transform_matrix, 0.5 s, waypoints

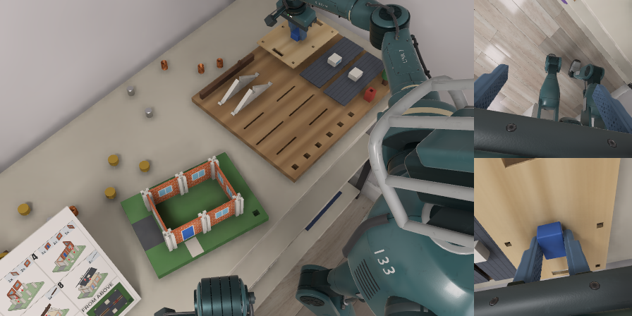R 316 -755 72, -15 -22 -96, 83 -56 0, 27. L 349 187 261, 0 0 -100, 0 -100 0, 110. Base. Camera 295 368 1114, 10 -53 -84, -98 -18 0
right matrix: 0.541 0.828 -0.147 0.316 0.799 -0.561 -0.218 -0.755 -0.263 0.001 -0.965 0.072; gripper: 0.027
left matrix: 1.000 0.000 0.000 0.349 0.000 -1.000 0.001 0.187 0.000 -0.001 -1.000 0.261; gripper: 0.110
base: 0.000 0.000 0.000

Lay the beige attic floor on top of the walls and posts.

right matrix: 0.606 0.778 -0.164 0.394 0.753 -0.628 -0.198 -0.579 -0.257 -0.004 -0.966 0.118; gripper: 0.000
left matrix: 1.000 0.000 0.000 0.349 0.000 -1.000 0.000 0.187 0.000 0.000 -1.000 0.261
